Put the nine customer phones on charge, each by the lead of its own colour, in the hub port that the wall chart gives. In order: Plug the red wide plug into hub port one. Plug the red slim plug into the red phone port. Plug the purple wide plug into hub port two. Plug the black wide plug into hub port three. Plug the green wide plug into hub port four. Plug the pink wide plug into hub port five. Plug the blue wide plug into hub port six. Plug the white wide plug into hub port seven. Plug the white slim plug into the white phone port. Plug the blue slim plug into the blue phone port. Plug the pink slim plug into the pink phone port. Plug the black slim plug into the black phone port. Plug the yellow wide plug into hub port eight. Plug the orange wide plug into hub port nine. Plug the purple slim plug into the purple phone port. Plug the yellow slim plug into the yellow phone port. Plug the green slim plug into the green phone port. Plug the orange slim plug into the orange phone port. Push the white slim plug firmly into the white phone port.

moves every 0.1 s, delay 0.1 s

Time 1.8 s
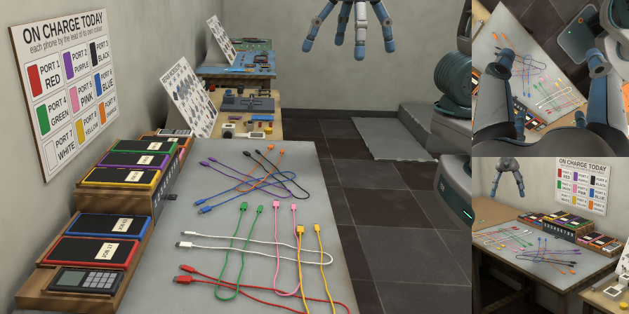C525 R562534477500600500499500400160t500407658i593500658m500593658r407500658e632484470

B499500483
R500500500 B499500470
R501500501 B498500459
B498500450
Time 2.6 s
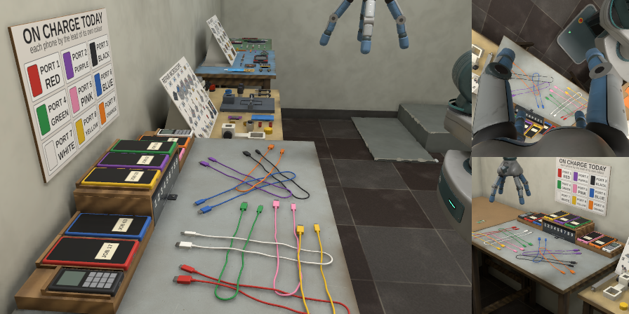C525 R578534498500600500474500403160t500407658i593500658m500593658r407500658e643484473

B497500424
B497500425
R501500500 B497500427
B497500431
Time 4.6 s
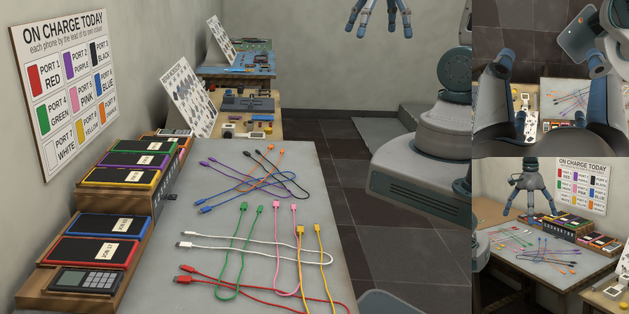C525 R601534551500600500428500430160t500407658i593500658m500593658r407500658e647484495

B503500503
B499500515
B499500528
B499500541
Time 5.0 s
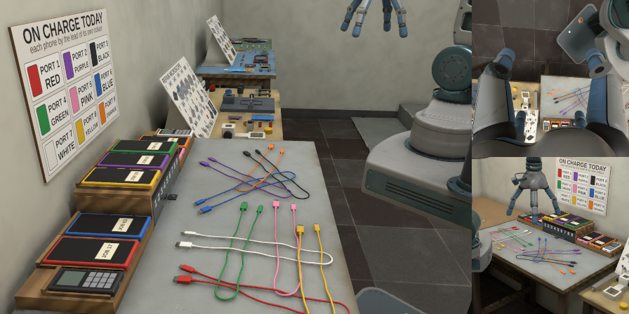C525 R598534551500600500430500429160t500407658i593500658m500593658r407500658e644484497

B499500551
R500500499 B499500559
B499500565
R499500500 B499500571
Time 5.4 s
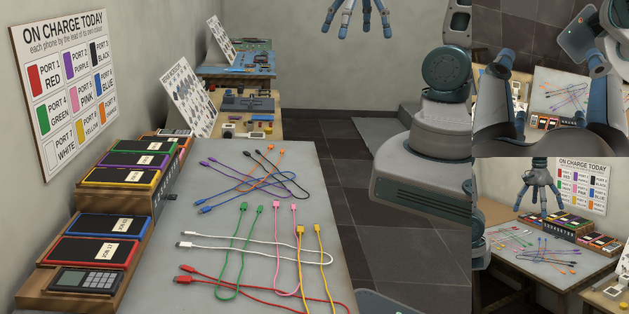C525 R582534544500600500443500418160t500407658i593500658m500593658r407500658e637484499

B499500574
B499500575
B499500574
B499500571
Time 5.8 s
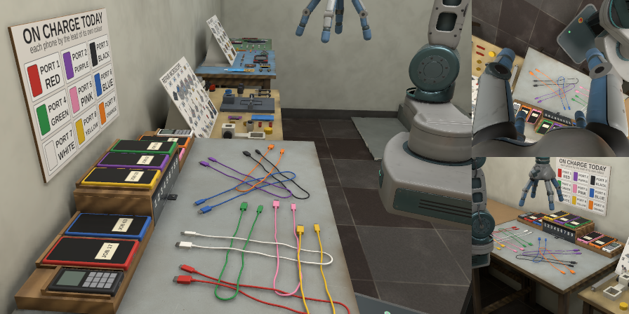C525 R563534530500600500463500407160t500407658i593500658m500593658r407500658e627484499

B499500566
B499500558
B500500549
B500500538
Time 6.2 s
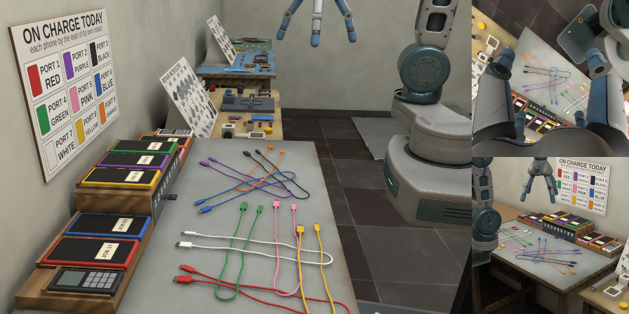C525 R550534515500600500482500402160t500407658i593500658m500593658r407500658e619484497

B500500527
B500500515
R501500501
hold
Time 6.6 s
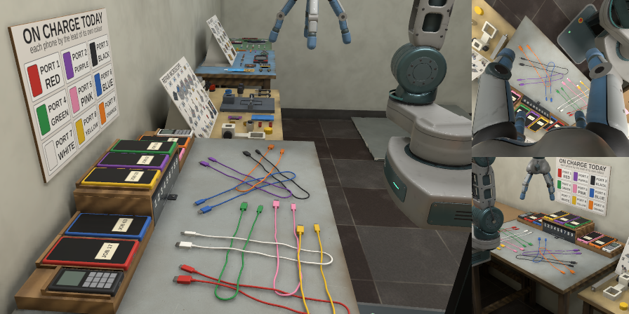C525 R546534509500600500489500401160t500407658i593500658m500593658r407500658e615484496

hold
hold
hold
hold
hold
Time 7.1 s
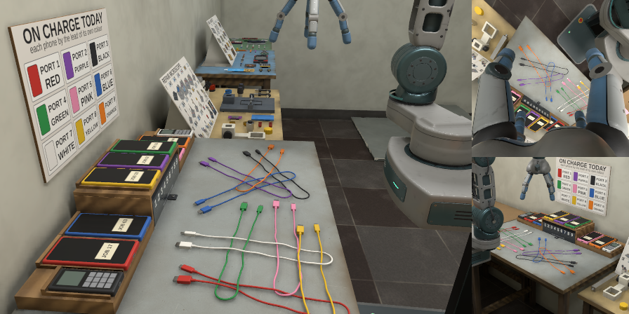C525 R546534510500600500489500401160t500407658i593500658m500593658r407500658e615484496

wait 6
R492508495500505500500t500504500i496500500m500496500r504500500
R484517490500510500500t500512500i488500500m500488500r512500500
R477524485500513500500
R473528483500516500500t500511500i489500500m500489500r511500500
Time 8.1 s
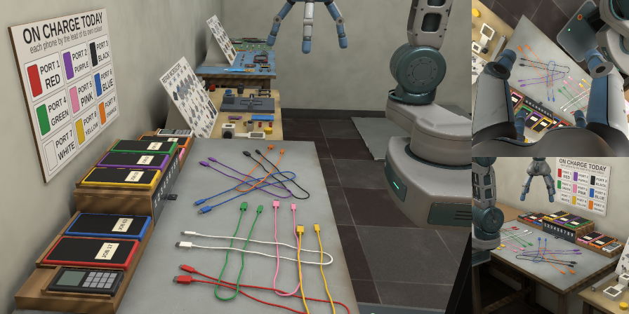C525 R543538508500600500481500402159t500411658i589500658m500589658r411500658e613484496

R471530482500518500500t500511499i490500499m500490499r510500499
R471530482500518501500t500511500i489500500m500489500r511500500
R471530481500518501500t500511500i489500500m500489500r511500500
R471531481500518501500t500512500i488500500m500489500r511500500
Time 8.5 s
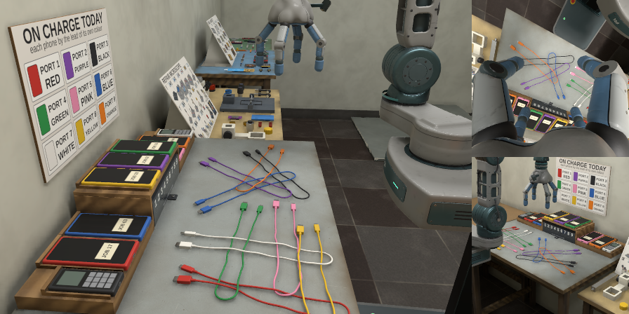C525 R530550500501600500457500410129t500427657i575500658m500575658r425500658e602484495

R471531482500518501500t500512500i489500500m500489500r511500500
R471531482500518501500t500511500i489500500m500489500r511500500
R471530481500518501500t500512500i489500500m500489500r511500500
R471531481500518501500t500512500i488500500m500489500r512500500
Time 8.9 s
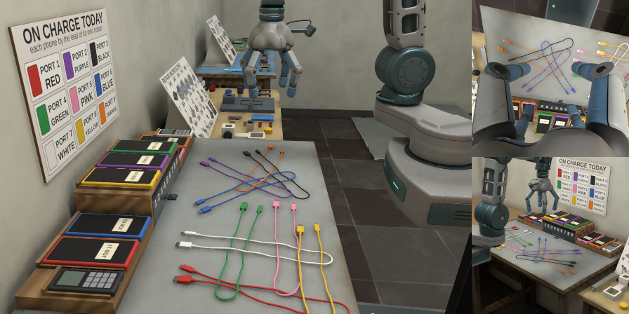C525 R518564492501600500434501425103t500440658i562500658m500563658r437500658e589486493

R471531482500518501500t500512500i488500500m500488500r512500500
R471530482499518501500t500512500i488500500m500488500r512500500
R470530482499518501500t500512500i488500500m500488500r512500500
R470531482500518501500t500513500i487500500m500487500r513500500
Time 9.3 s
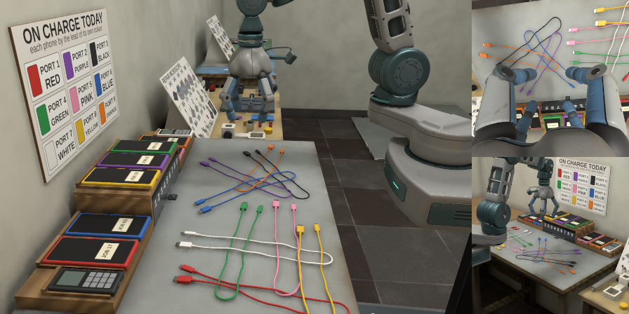C525 R506577484501600500416501445076t500455658i549500658m500550658r451500658e573489490

R471531481500518501500t500513500i487500500m500487500r513500500e466517490
R471530482500518501500t500513500i487500500m500487500r513500500
R471530482500518501500t500506500i487500500m500487500r513500500
R470531482500518501500t500505500i494500500m500492500r506500500
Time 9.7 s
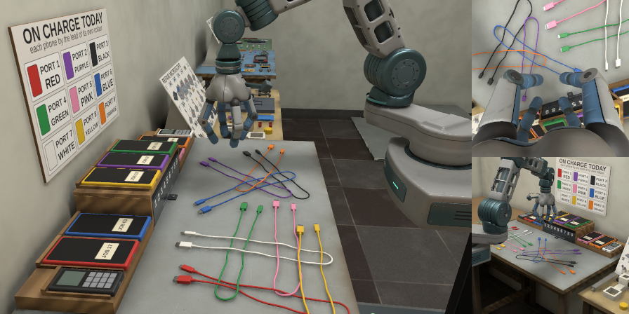C525 R493591476501600500405501470045t500471658i535500658m500535658r465500658e558496485

R471530482500517501500i494500500m500494500r506500500
R473528484500516501500t500504499i496500498m500496498r504500498
R478523486500514501500t500508497i488500496m500489496r512500496
R483518489500511501500t500500499i498500500m500498500r502500500
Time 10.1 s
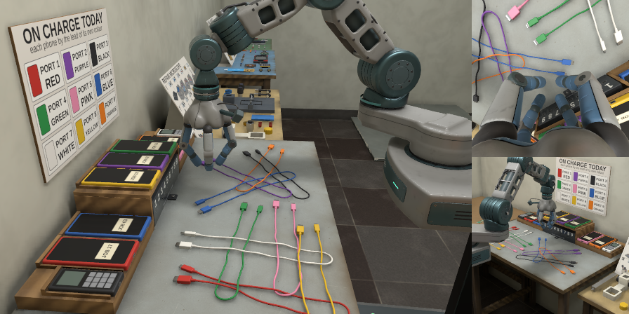C525 R481604469501600500400501495031t500476658i526500658m500526658r473500658e543504479

R491509495t500498501r500500501
R497503499
hold
hold
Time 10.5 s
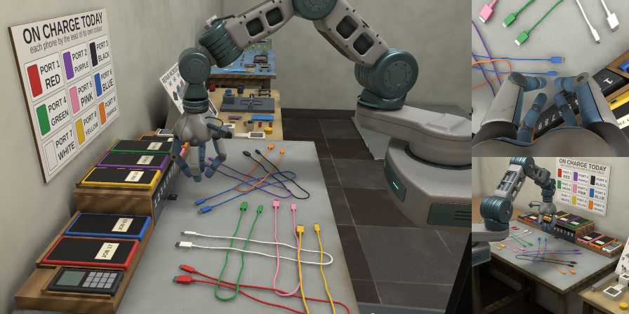C525 R476609466500600500400500505028t500476657i523500657m500523657r477500657e538508476

R500511499
R501523498
R501529497
R501527497
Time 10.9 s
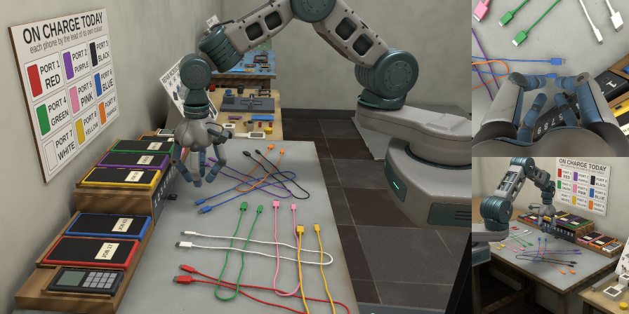C525 R476614465500600500400500505029t500476658i524500658m500524658r476500657e536510476

R500520498
R500513499
R500509499
R501508500
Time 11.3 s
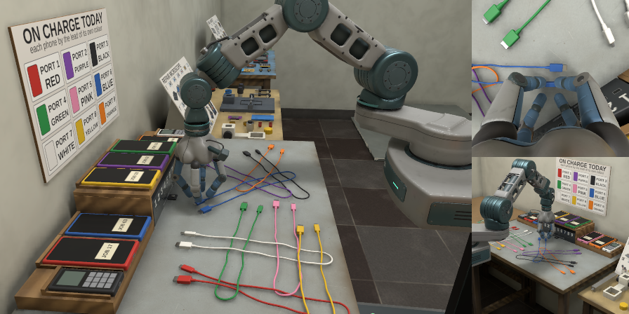C525 R476623464500600500400500505029t500476658i524500658m500524658r476500657e533514475

R500507500
R500506500
hold
R500501500
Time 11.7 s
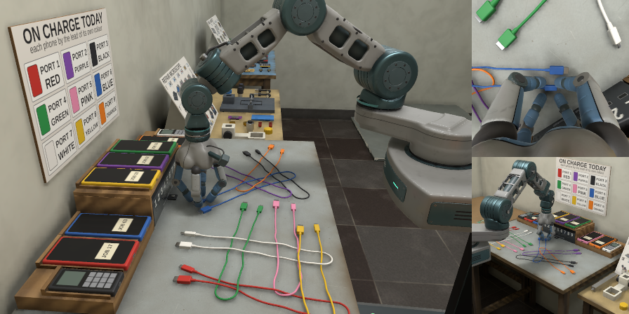C525 R476626464500600500400500505029t500476658i524500658m500524658r476500657e532516474

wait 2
Rt500506500i495500500m500495500r505500500
hold
Rt500506500i494500500m500494500r505500500
Rt500506500i494500500m500494500r505500500
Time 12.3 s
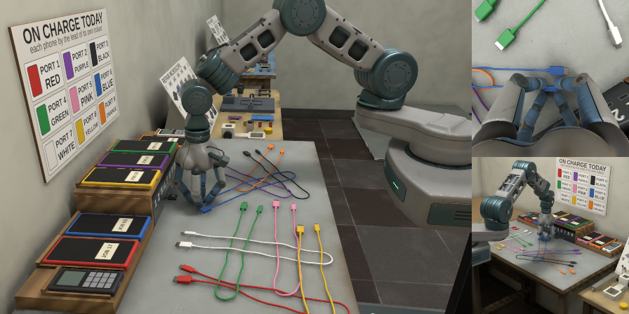C525 R476626464500600500400500505022t500480658i521500658m500521658r479500658e532516474

Rt500506500i494500500m500494500r505500500
Rt500506500i494500500m500494500r505500500
R500501500t500500499i494500499m500500499r500500499
Ri494500499
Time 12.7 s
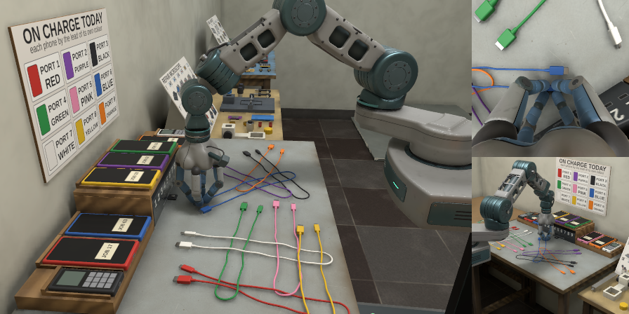C525 R476626464500600500400500505011t500486658i515500658m500516658r484500658e532516474

Ri493500499m500501499
hold
Ri493500499r499500500
Rt500505498i491500495m500493497r507500497
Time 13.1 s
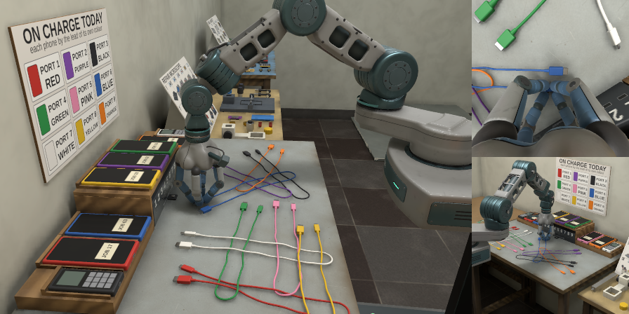C525 R476626464500600500400500505013t500484657i512500659m500517657r482500657e532516474

Rt500514493i477500485m500479488r521500489
R501502503500501500500t500522487i466500474m500467478r532500479
Rt500521486i464500471m500467476r534500476
hold
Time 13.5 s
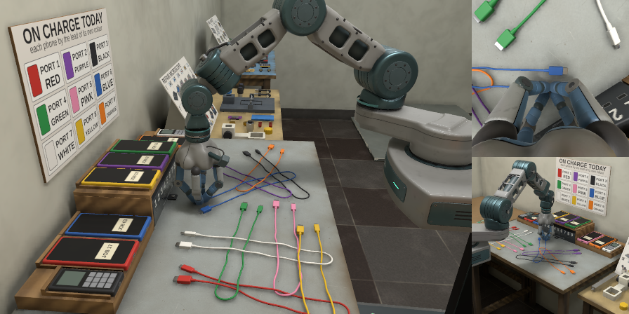C525 R476626464499600500400500505006t500488656i510500658m500514656r484500656e532516474

hold
hold
R500500500
R500499500
R500496501
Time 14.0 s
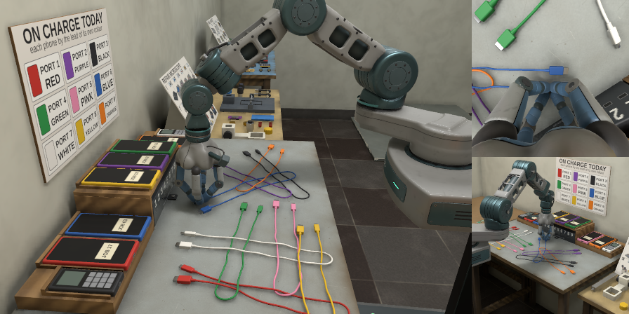C525 R476626464500600500400500506006t500489655i510500658m500514656r484500657e532516474

R500491501
R500486500
R500482500
R501480501
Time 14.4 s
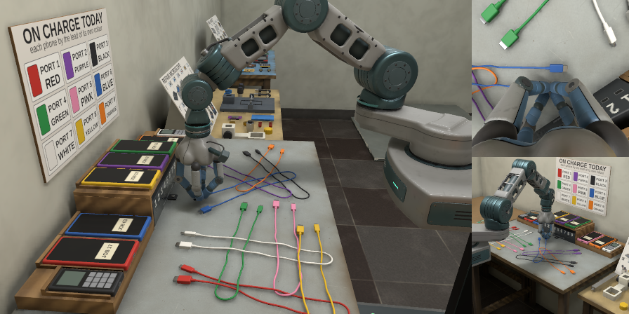C525 R476622465500600500400500506006t500489655i510500658m500514656r484500657e533514475

R506484506500504500500
R511490512500509500500
R515493518500514499500
R515494521500516499500
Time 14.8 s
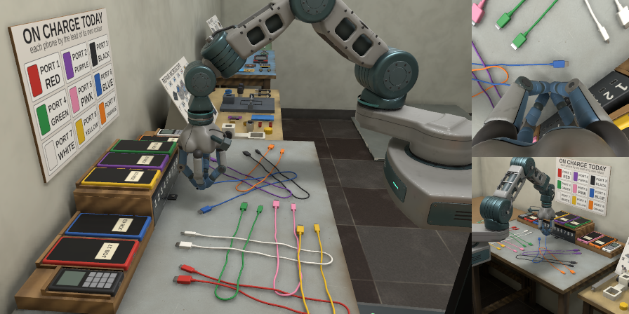C525 R479616467499600500401499512006t500489655i510500658m500514656r484500657e537509477

R511497524500517500500
R507500525500518500500
R503503525500518499500
R501505525500518499500
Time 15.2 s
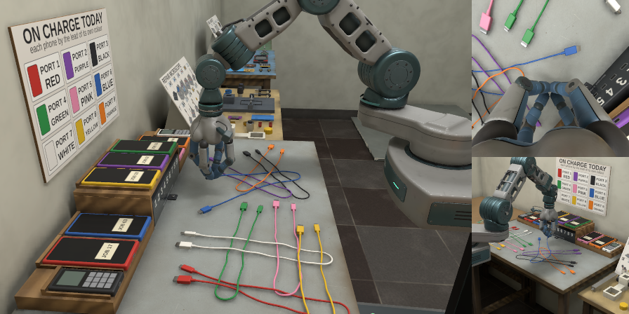C525 R484614477499600500407500537006t500489655i510500658m500514656r484500657e542506482

R498507526500517500500
R495508526500517500500
R490511525501517500500
R486513523501516500500
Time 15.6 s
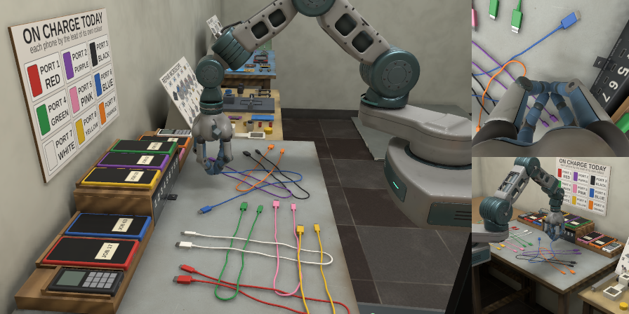C525 R483617488500600500420501560006t500489655i510500658m500514656r484500657e540508488

R485513520500514501500
R488510515500510501500
R493506508500505501500
hold
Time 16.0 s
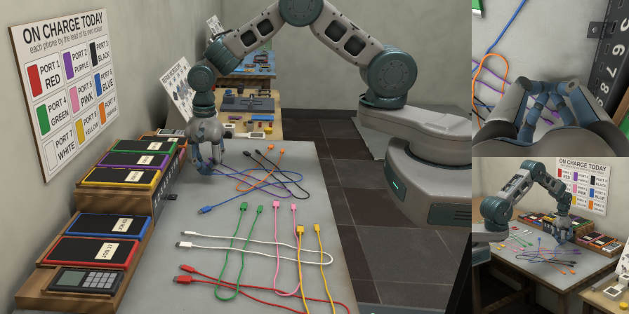C525 R477622497500600500434500575006t500489655i510500658m500514656r484500657e535514491

hold
hold
R501504500501500500500
R501508500t500520487
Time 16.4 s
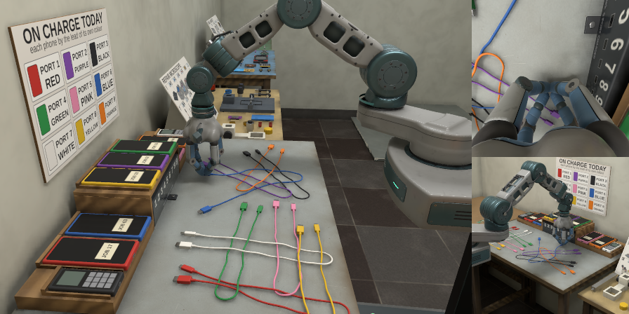C525 R477623497500600500435500576006t500489655i510500658m500514656r484500657e534514492

R500507499t500512492i475500481m500477484r525500484
Rt500498499i497500494m500496496r507500495
Rt500487502i514500499m500510501r493500500
Rt500485503i517500501m500513502r490500501
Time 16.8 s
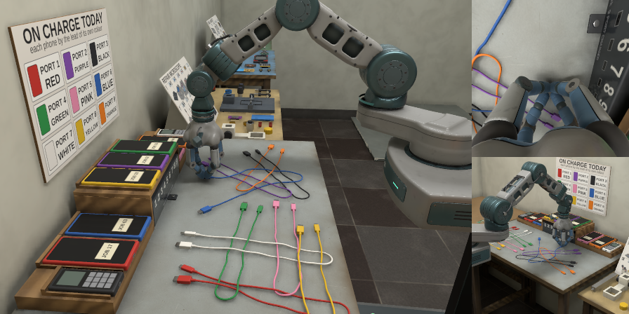C525 R477625497500600501435499576006t500489655i510500657m500514656r483500657e533515491

Rt500487503i515500502m500513503r487500503
Rt500495501m500507502r493500502
Rr498500501
R500499500t500501500
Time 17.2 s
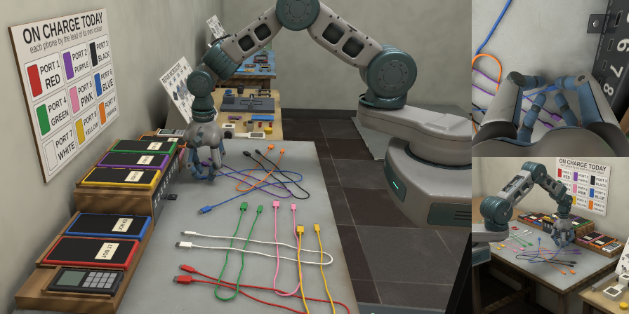C525 R477625497500600501435499576033t500474658i525500657m500525657r474500658e533515491

R500496500r501500500
R500492500
R500486500e507495501
R500483500e508494501
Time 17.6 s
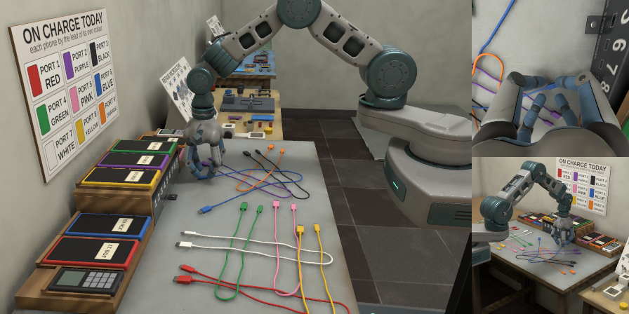C525 R477623497500600501435499576032t500474658i526500657m500526658r474500658e534514491

R500488501
R500496500
hold
hold
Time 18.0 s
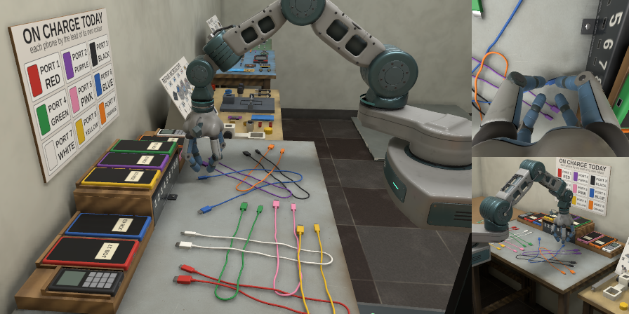C525 R477619497500600501435499576032t500475658i526500657m500526658r474500658e536513492

R509493492500496500500t500501499m500498499r502500499
R518485484500492500500t500504498i495500498m500493497r506500497
R524479478500488500500t500501500i500500501m500499500r501500500
R525479474500485500500t500503499i496500498m500495498r504500498
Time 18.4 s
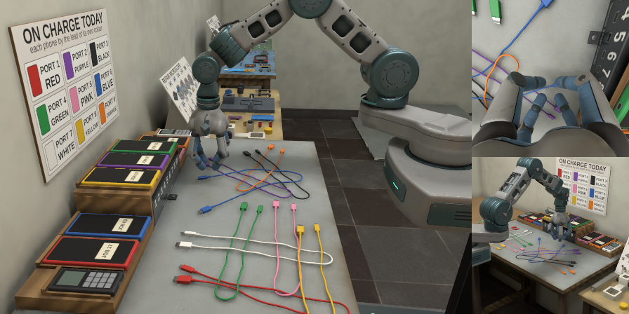C525 R482614493499600501429499570027t500477657i524500656m500523656r477500656e540509490

R519484471500483499500t500505498i492500497m500492497r508500497
R513490470500482499500t500499501i500500501m500502501r499500501
R506495469499482499500i502500502m500504502
R501498470499482499500t500496502
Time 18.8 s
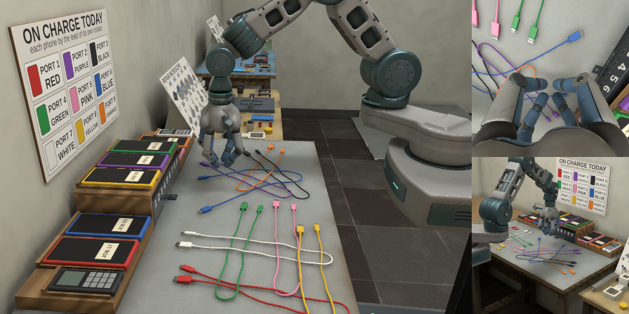C525 R489609480499600501413499550022t500479656i521500656m500520656r481500656e548501485

R496502471500482499500r497500501
R491507471500483500500
R483514473500483500500
R477518476500484500500
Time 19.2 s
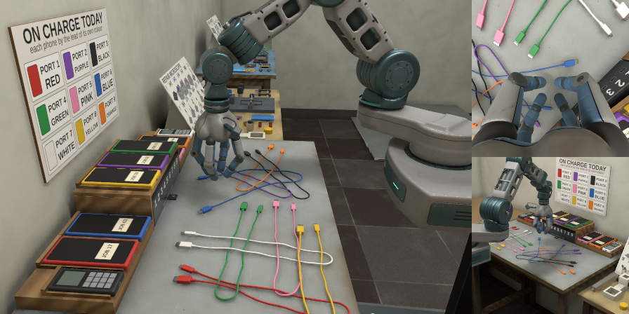C525 R487610467499600500403499525029t500476658i524500658m500524658r476500657e545502479

R476518481500487500500
R480515486500491500500
R489509492499495500500
hold
